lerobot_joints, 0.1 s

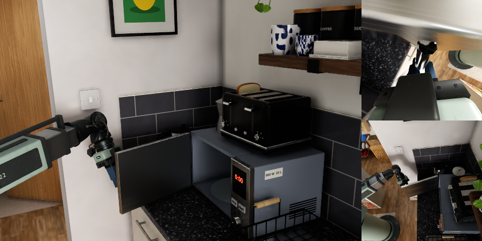R joints 52 97 57 23 -24 -94 81, 342 -515 100, -29 -29 -91, -71 71 0, 18. Camera -795 -386 599, 93 -29 -25, -30 -95 -3
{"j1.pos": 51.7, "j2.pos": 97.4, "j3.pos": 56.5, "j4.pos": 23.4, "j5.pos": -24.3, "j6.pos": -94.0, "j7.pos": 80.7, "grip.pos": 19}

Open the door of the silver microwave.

{"j1.pos": 48.3, "j2.pos": 97.2, "j3.pos": 68.0, "j4.pos": 35.3, "j5.pos": -23.5, "j6.pos": -95.3, "j7.pos": 84.4, "grip.pos": 0}
